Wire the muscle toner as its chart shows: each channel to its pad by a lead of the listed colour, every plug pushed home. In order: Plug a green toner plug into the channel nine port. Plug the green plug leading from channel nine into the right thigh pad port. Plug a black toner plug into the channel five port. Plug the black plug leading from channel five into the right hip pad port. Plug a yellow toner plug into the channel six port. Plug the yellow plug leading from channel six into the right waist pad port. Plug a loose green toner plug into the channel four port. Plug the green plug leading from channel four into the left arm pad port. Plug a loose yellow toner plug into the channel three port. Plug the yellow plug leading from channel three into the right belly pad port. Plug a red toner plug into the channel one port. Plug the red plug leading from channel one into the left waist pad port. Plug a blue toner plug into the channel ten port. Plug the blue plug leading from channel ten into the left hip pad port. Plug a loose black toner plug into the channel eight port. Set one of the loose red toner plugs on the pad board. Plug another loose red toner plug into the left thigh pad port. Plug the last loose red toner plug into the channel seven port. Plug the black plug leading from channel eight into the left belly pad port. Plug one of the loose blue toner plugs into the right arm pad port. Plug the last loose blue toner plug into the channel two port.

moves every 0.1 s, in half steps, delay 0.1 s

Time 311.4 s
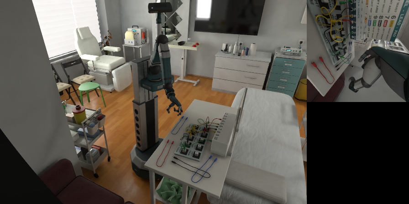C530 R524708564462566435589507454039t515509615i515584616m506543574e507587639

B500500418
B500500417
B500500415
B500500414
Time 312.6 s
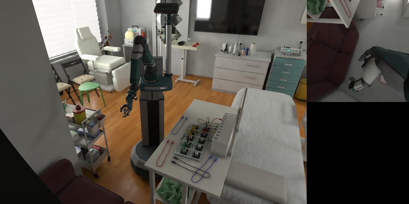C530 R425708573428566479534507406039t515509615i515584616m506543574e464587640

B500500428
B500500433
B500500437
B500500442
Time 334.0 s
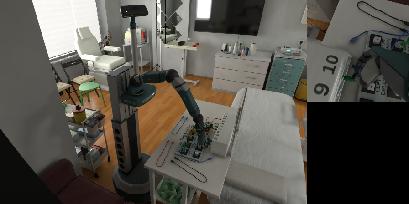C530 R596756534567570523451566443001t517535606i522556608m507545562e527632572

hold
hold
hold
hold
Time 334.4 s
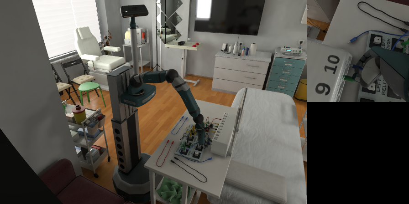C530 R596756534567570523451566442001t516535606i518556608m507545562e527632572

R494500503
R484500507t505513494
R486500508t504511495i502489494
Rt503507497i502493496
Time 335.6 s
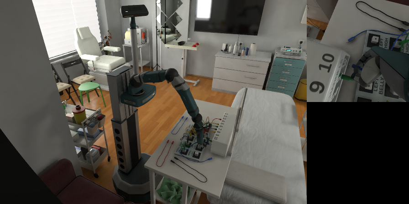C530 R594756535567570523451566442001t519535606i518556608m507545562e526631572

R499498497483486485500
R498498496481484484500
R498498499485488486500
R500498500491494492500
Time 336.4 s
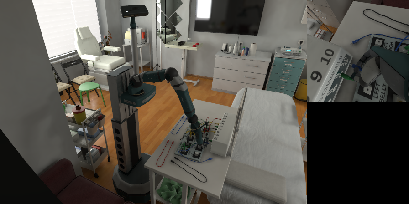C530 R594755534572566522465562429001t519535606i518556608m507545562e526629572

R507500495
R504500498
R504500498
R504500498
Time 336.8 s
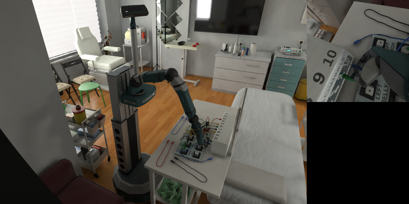C530 R596755534572566522465562429001t519535606i518556608m507545562e526630572

R506500497
R506500497
R506500497498498499500
R506500497
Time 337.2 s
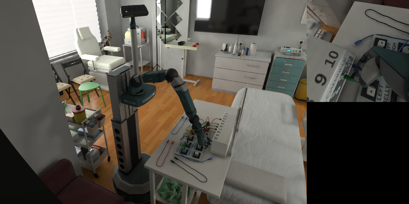C530 R596755533572566522466562429001t519535606i518556608m507545562e526631571

Rt501506498i502492495
Rt501508497i502490494
Rt501509497
Rt501510496i502488493
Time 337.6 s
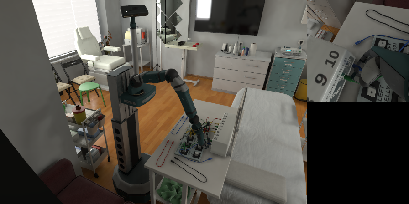C530 R597755533572565522466562429001t519535606i518556608m507545562e526631571

Rt501512495i503487491
R494498503i502486490
R485498510
R485500510500500500500t502511495
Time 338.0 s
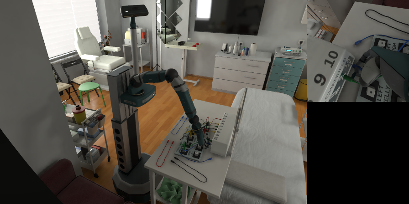C530 R595755534572565522466561429000t518535606i519556608m507545562e526630572

R493500505t502508497i502490493
Rt502504499i502493496
hold
hold
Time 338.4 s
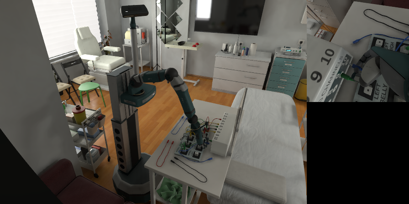C530 R594755534572565522466562429001t519535607i520556608m507545562e526630572

hold
R502500497
R505502496
R505502496
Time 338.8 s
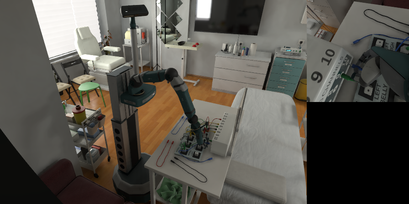C530 R595755534572565522466562429001t519534607i520556608m507545562e526630571

R504500498
R504500498
R504500498
R506500497
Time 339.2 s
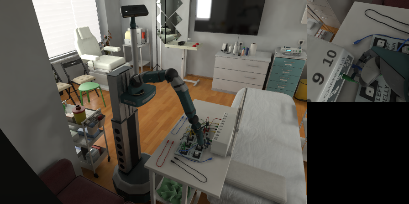C530 R596756533572566522466562429001t519534607i520556608m507545562e526631571

R507498495
R509498496501500503500t501507497i500491494
R509496496502500504500t502508497i501490494
R506498497t502510496i502490494
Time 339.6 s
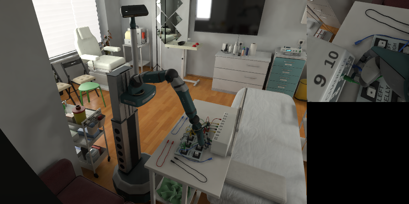C530 R597756533571566523465562430001t519535607i519556608m507545562e526631571

Rt502511495i502489493
R505496499500498500500t502512494i502487491
R505496499i500486490
hold
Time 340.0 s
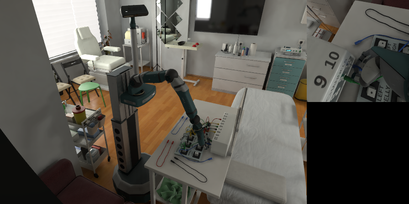C530 R597755533571567523465562430001t518535607i518556608m507545562e526631571

R503500499500500500500i503487491
hold
hold
R508496493
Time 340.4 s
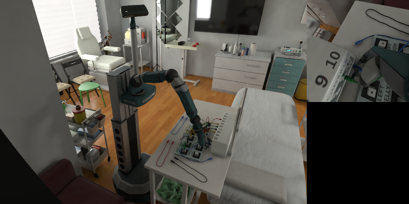C530 R597755533571567523465562430001t518535607i519556608m507545562e526632571

R512494488t502509496i502490494
R511494490t501503499i501496498
R506496497500500500500t500499500i500501500
R502500504502500504500t500497500i499503500
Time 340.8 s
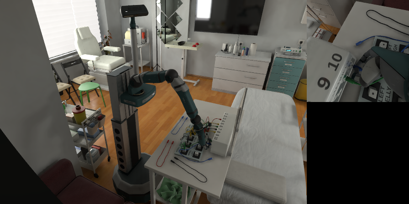C530 R598755532571567523465562430001t518534607i519557608m507545562e526632571

R502502508507500508500t500495500i499505499
R500504507t500493501i499508499m500499505
Rt500497500i499507500m500499506
Ri500503501m500500506
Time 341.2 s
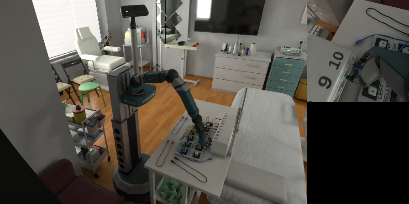C530 R598755533568569525462562432011t518528607i518565607m507544566e527632571

Rm499500506
Ri500499500m499499505
Rm500499504
Rm500500502
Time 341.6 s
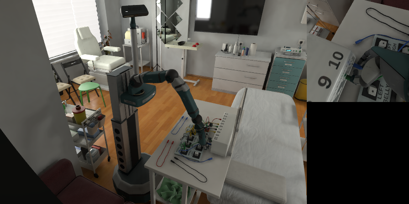C530 R598755533568569525462562432010t518529607i518565608m506543572e527632571

Rm500500502
Rm500500502
R499500502m500500502
Rt500503500i501496500
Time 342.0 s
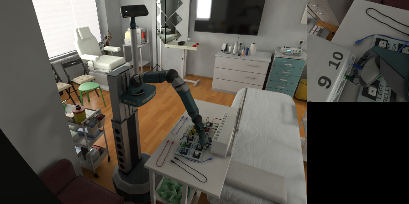C530 R598755533568569525462562432010t518529607i517565608m506543574e527632571

R497500501t500505500i501495500
Ri501495500m500501500
Ri500495500
Ri500495500
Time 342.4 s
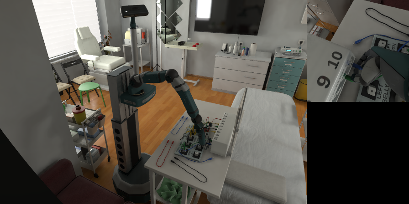C530 R597755533568569525462562432003t518534607i518560608m506544574e526632571

Rt500502500i499500500
Rt500503497i501495497m500500499
R502500501t501510494i502488493m500500497
Rt502516490i504482489
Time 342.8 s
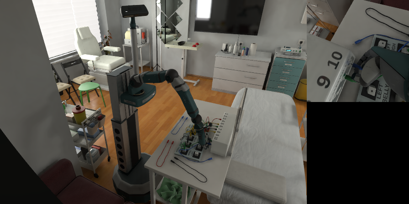C530 R597755533568569525462562432001t518535605i518557607m506544573e527632571

R505498499m500500497
R512496495t502517490i504483489m500500497
R518496492500498500500t502517491m500500497
R522494490m500500497
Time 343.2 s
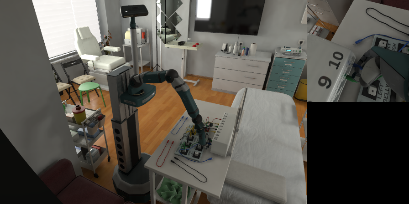C530 R598755533567569526462562432000t518536605i519557607m506544569e527633571

R521494492i504482489m500500497
hold
Rm500500497
hold
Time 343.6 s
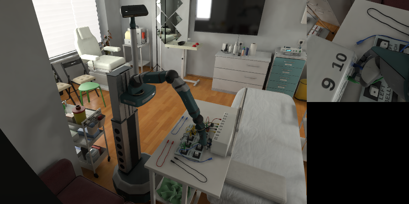C530 R599755532567569526462563432000t517537605i519557607m506544566e527633571

hold
R505498499t503514493i504483490m500501498
R499500502500500500500t503510496i503486493
R496500502t502507497i502489495
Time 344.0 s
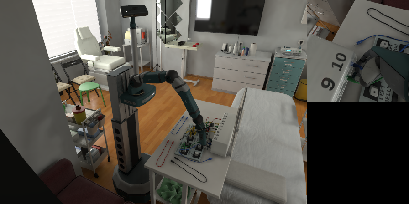C530 R599755532568569525462563432000t518536605i518557608m506545563e527633571

R496500502t501506498i502491496
R494500503t500504498i502492496
R494500503t500504498i502493496
Rt499503498i500494496
